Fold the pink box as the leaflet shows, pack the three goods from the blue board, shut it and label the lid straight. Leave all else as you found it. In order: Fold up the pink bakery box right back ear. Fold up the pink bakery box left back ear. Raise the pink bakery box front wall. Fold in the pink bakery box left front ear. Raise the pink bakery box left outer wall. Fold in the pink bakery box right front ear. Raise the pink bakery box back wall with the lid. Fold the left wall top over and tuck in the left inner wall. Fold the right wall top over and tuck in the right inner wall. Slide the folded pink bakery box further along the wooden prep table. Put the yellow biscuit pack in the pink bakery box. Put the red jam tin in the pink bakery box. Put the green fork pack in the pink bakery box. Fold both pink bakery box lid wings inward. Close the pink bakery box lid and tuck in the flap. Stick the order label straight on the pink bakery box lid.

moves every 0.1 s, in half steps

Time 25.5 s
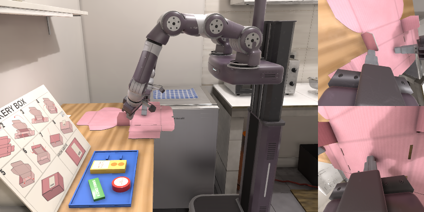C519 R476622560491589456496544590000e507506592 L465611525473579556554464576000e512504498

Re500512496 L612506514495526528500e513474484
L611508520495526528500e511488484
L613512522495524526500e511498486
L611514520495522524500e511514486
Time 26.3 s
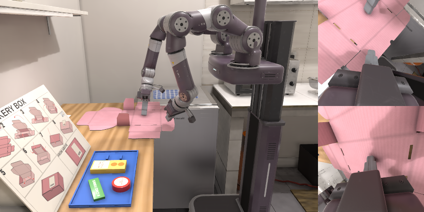C519 R476622560491589456496544590000e507507592 L511616532465572560582493556000e517507492

L574510515498512512500
L554508512498508508500
L530504507
hold
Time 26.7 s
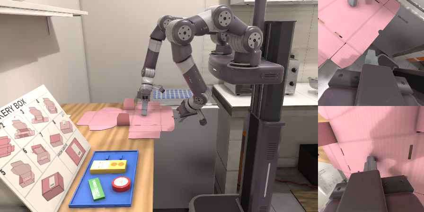C519 R476622560491589456496544590000e507507592 L522617534464571561586500551000e519513489

L500498502500502500500
hold
L500500502500500500500
L500506504
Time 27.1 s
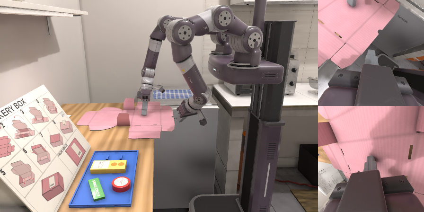C519 R476622560491589456496544590000e507507592 L522617534464571561586500551000e519513489

L505534514504494502500
R504512500 L507562524508490506500
L503570530512486508500
L493560530514484511500
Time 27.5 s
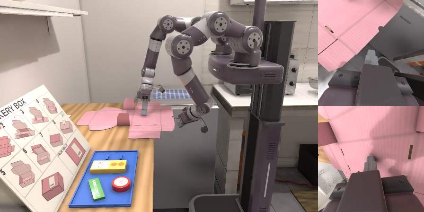C519 R476622560491589456496544590000e507506592 L523628538458566562583500556000e518528492

L483544527514484511500
L475530525512484510500
L471518519508486508500
L474506513506488506500
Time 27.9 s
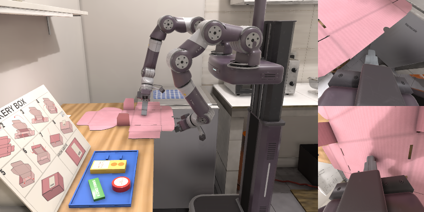C519 R476622560491589456496544590000e507506592 L518635543447558563577500564000e519540500

L484484507
L496466504
L500452502
L500446502
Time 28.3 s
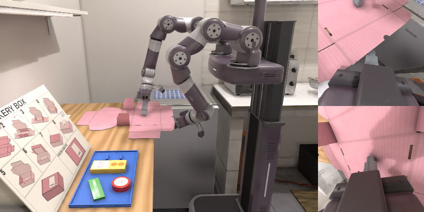C519 R476622560491589456496544590000e507506592 L516629543445556562575500567000e517536502

L494446502
L486450501
L474454501498500498500
L468462501494500494500
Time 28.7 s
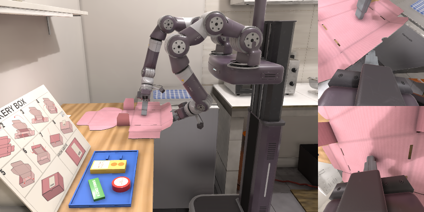C519 R476622560491589456496544590000e507506592 L514619543446557561575500567000e516524503

L474476501494500496500
hold
hold
hold
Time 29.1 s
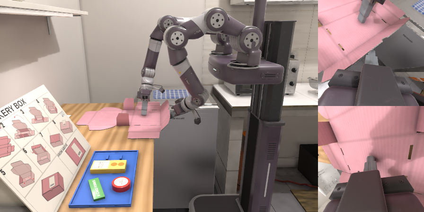C519 R476622560491589456496544590000e507506592 L511616543447560560575500567000e515518505

R506514500 L472492491494498496500
L451484482490496492500
R506516500 L437480480486494487500
L437482482485494485500
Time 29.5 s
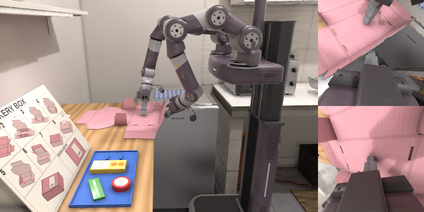C519 R476622560490589456496544590000e507507592 L504614541450567555573499568000e515509506

L440488488483492483500
L444492494481490483500
R512516502 L446500498481488483500
L450506498483488483500
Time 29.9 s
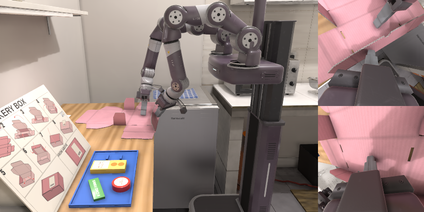C519 R475622560490589456496544590000e507507592 L494613539456579543569499572000e515499514

L460510499484490487500
L470510499488492490500
L482506501
hold
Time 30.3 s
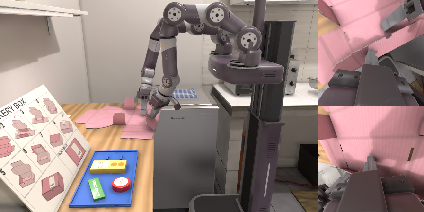C519 R475622560490589455496544590000e507507592 L489615539462586534565499576000e515496518

L492504500
L496500498
L515488485
L535476469
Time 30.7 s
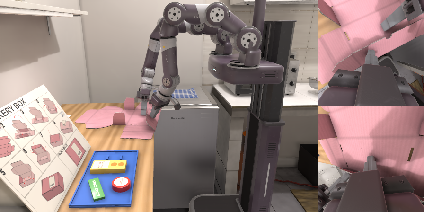C519 R475622560490589455496544589000e507507592 L489614538461586534565500576000e515496517

L560478458498500500500
L574488453496504498500
L572502449490516492500
L558510446485528485500
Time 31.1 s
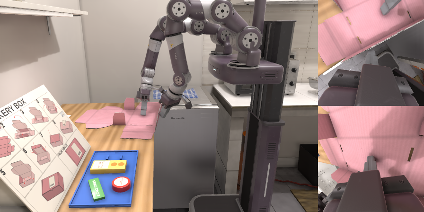C519 R475622560490589456496544590000e507507592 L503611529464587533569501573000e518492509

L540514445483530483500
L528514449485524485500
L516514457488516490500
L507514464492510494500
